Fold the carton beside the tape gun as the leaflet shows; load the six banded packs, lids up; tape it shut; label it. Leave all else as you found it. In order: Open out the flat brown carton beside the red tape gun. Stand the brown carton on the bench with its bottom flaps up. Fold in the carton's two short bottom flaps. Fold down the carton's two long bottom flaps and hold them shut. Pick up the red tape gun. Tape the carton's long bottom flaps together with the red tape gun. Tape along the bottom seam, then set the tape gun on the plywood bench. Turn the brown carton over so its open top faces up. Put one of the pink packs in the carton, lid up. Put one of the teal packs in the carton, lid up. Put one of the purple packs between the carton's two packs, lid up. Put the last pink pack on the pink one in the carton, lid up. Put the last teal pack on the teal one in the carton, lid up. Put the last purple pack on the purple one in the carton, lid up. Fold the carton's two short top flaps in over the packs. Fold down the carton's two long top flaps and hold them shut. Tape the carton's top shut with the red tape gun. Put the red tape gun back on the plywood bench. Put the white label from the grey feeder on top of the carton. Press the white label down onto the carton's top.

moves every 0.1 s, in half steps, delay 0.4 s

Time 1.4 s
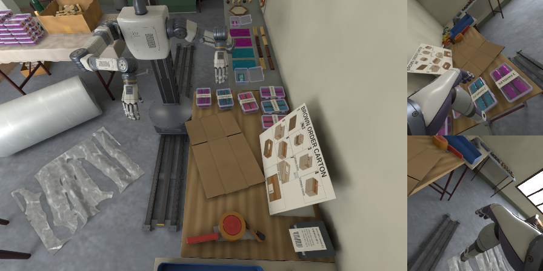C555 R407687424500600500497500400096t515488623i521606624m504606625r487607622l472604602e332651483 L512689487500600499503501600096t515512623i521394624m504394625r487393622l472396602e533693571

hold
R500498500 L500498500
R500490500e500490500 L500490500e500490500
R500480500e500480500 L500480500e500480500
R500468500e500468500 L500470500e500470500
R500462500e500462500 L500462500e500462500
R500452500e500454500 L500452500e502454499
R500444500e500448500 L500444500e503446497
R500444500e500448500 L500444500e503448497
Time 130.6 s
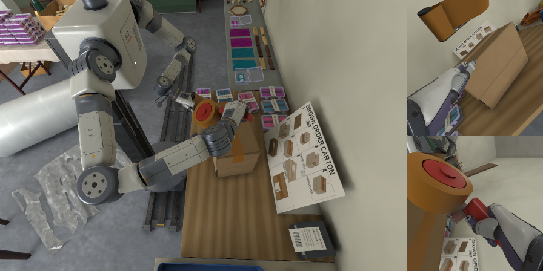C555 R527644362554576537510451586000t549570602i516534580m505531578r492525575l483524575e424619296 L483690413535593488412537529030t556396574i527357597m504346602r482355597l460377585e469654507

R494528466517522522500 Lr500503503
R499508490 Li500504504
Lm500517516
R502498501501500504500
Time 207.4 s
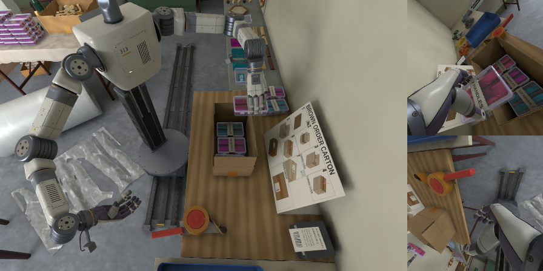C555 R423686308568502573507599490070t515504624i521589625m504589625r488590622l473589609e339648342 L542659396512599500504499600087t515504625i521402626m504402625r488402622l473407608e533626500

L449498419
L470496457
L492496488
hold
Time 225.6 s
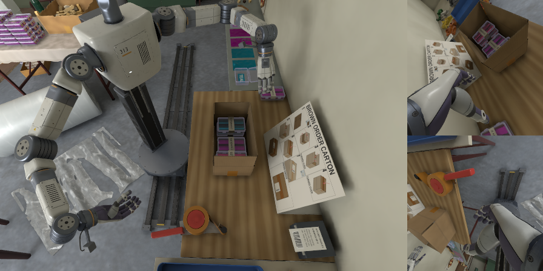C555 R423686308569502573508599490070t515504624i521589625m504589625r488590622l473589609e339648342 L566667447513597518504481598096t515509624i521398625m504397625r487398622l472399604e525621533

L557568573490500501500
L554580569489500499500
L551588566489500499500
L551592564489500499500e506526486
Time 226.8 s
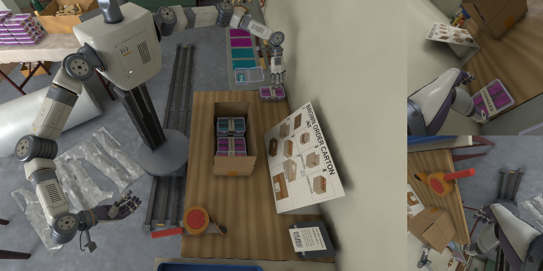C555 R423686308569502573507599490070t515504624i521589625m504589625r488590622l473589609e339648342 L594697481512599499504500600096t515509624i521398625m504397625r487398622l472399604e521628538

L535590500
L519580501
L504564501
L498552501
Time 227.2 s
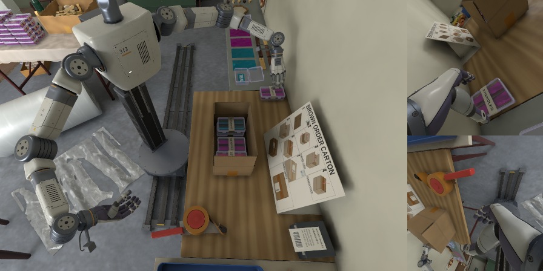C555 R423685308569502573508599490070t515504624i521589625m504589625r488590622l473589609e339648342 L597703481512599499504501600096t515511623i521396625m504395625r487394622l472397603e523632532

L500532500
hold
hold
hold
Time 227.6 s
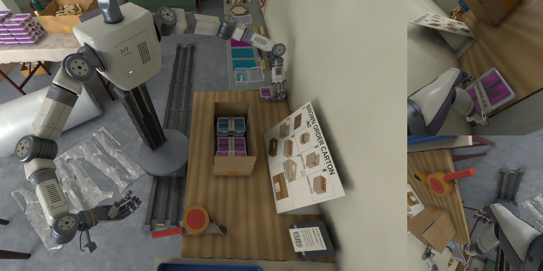C555 R423686308569502573507599490070t515504624i521589625m504589625r488590622l473589609e339648342 L599717481512599499503501600096t515512623i521396625m504394625r487393622l472396602e524640524

hold
hold
L500500500t500493502i500505501m500506500r500506500l500504502
Lt500487501i500501500m500512500r500512500l500509505
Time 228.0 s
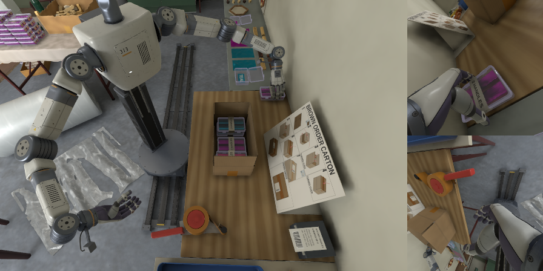C555 R423686308569502573507599490070t515504624i521589625m504589625r488590622l473589609e339648342 L599719481512599499503500600096t515512623i521395625m504394625r487393622l472396602e524641522

Lt500487501m500512500l500510505
Lt501497501m500511500r500511500l500505502
Lt501493503i500502500m500499500r501500500l500499499
Lt500485505i500506501m500500501r500501500
Lt499477504i500507502m500501500
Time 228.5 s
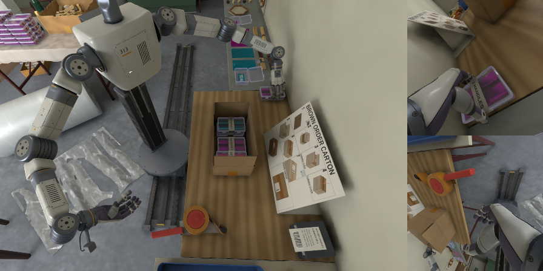C555 R423686308569502573507599490070t515504624i521589625m504589625r488590622l473589609e339648342 L599718481512599499503500600093t514508623i521399626m504402625r487401622l472403606e524641523

Lm500503500r500502500
Li500507502m500504500
Lt500482502i500508502r501504501l499497499
hold
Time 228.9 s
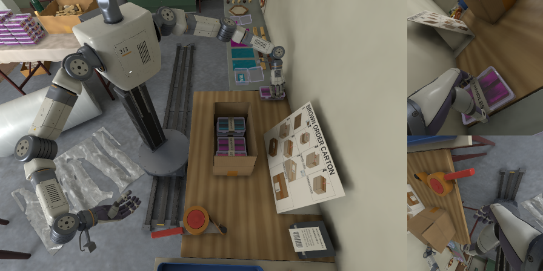C555 R423686308569502573507599490070t515504624i521589625m504589625r488590622l473589609e339648342 L599718481512599499503500600091t515507625i520400626m504402626r487403622l473407608e524641523

hold
L500494500
L496462499i500509502m500505500r500503500
L488424495
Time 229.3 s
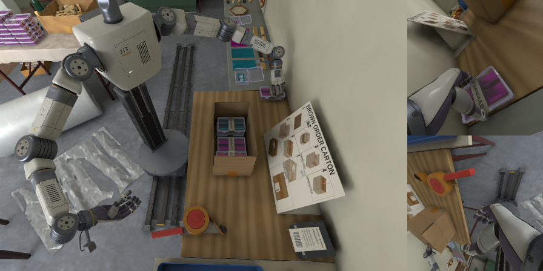C555 R423686308569502573508599490070t515504624i521589625m504589625r488590622l473589609e339648342 L599718481512599499503500600089t515505625i521400626m504402625r487402621l473406607e524641523

L475398485e488434571
L460394472
L450396459
L448398451
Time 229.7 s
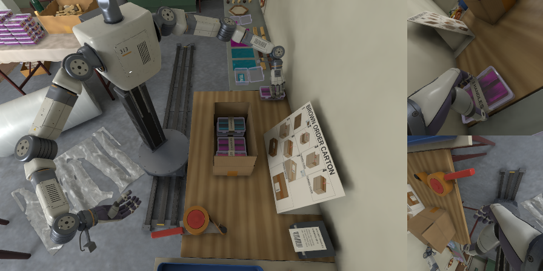C555 R423686308569502573507599490070t515504624i521589625m504589625r488590622l473589609e339648342 L599717481512599499503500600088t515504625i521400626m504402625r488402622l472404606e524640524

L444398446
L444398446
L444400446
L443402444
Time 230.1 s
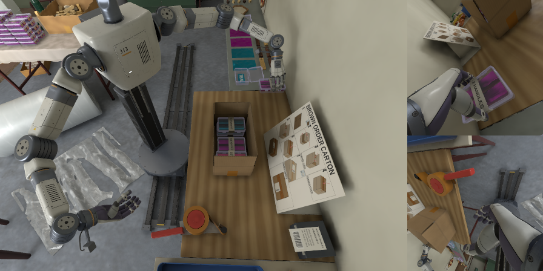C555 R423685308569502573508599490070t515504624i521589625m504589625r488590622l473589609e339648342 L593697476513599500503500600088t515504625i521400626m504402625r487402621l472404606e521628537

L441412436
L440426432
L437442421
L436456413e520494471
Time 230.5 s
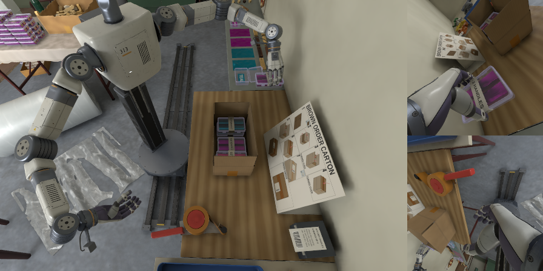C555 R423686308569502573508599490070t515504624i521589625m504589625r488590622l473589609e339648342 L582678466513599500503500600088t515504625i521400626m504402625r487402621l472404606e519621543

L435474403t499484502r500504501e525502459
L436484398e529508450
L433494395e532514438
L435496394e532514432
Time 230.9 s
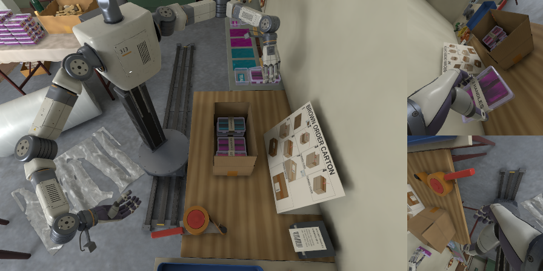C555 R423686308569502573507599490070t515504624i521589625m504589625r488590622l473589609e339648342 L569662451513599500503500600088t515504625i521400626m504402625r487402621l472404606e520619541

L432496393e531512428
L432496393
L432496391
L434496392
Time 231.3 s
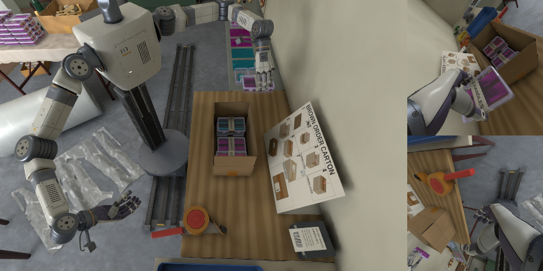C555 R423686308569502573507599490070t515504624i521589625m504589625r488590622l473589609e339648342 L558659434512599500503500600088t515505625i521400626m504402625r487402622l472404606e524620534

L432494391
L432496391e515502395
L432496391e509498391
L436496398
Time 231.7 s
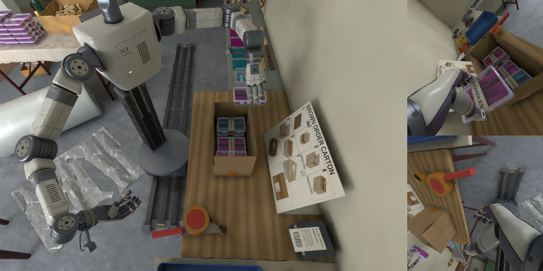C555 R423686308568502573507599490070t515504624i521589625m504589625r488590622l473589609e339648342 L543659411512599500504500600088t515505625i521400626m504402625r487402622l472404606e531623514

L456498432
hold
hold
hold
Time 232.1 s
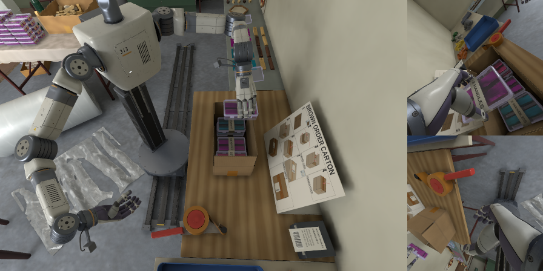C555 R423686308568502573507599490070t515504624i521589625m504589625r488590622l473589609e339648342 L532658393512599500504500600088t515505625i521400626m504402625r487402622l472404606e533624498

hold
hold
hold
L497498497t498485502i501507502
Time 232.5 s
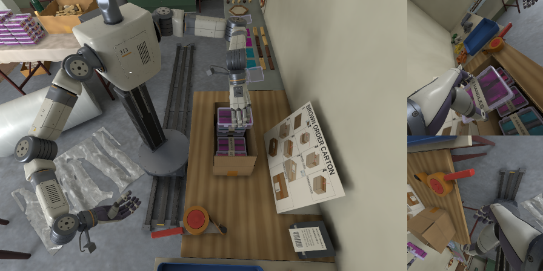C555 R423686308569502573507599490070t515504624i521589625m504589625r488590622l473589609e339648342 L526658384512599500503500600088t515505625i521400626m504402625r487402622l472404606e533624489

hold
hold
hold
L500500500
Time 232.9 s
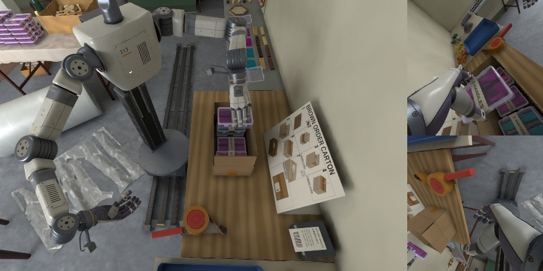C555 R423686308569502573507599490070t515504624i521589625m504589625r488590622l473589609e339648342 L526658384512599500504500600088t515505625i521400626m504402625r487402622l472404606e533624489

hold
L500524500
L500566500
L498604501t500484503i499507502m500504501r500503500
L500618500500502500500
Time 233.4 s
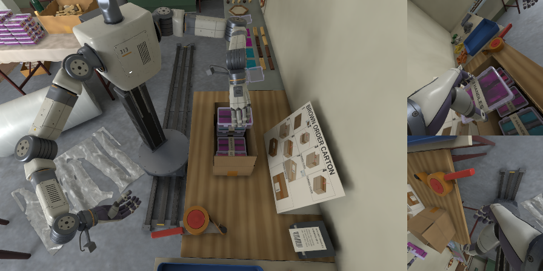C555 R423686308569502573507599490070t515504624i521589625m504589625r488590622l473589609e339648342 L526658384512599500504500600089t514505625i521400626m504402625r487402622l472404606e533624489

L499618498e489548505
L498616499e488546502
L498606501t501485502m500505500r500504501e487542500
L498592501e487540500
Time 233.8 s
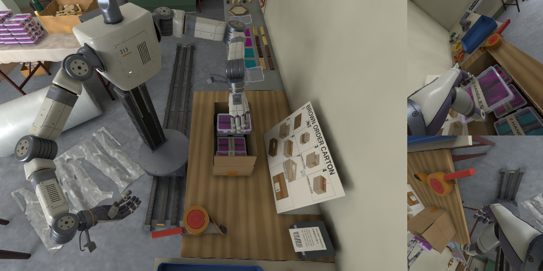C555 R423686308569502573507599490070t515504624i521589625m504589625r488590622l473589609e339648342 L526674384512599500504500600090t514506625i521401626m504402626r487402622l472404606e532632490

L500574500e489532499
L500556500e491524498
L500534500e496512499
L500514500e498506499
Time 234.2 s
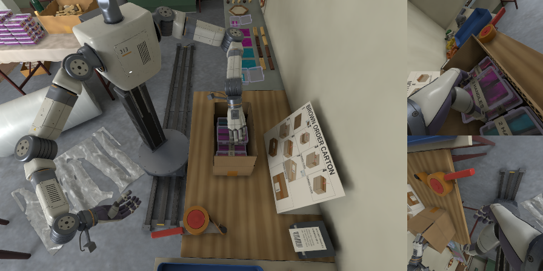C555 R423686308569502573507599490070t515504624i521589625m504589625r488590622l473589609e339648342 L526695383512599499504500600089t515505625i520400626m504402626r487402622l472404606e529640490

hold
hold
Lt499485502r500503500
Lt499489502i501506501m500504500r500502500
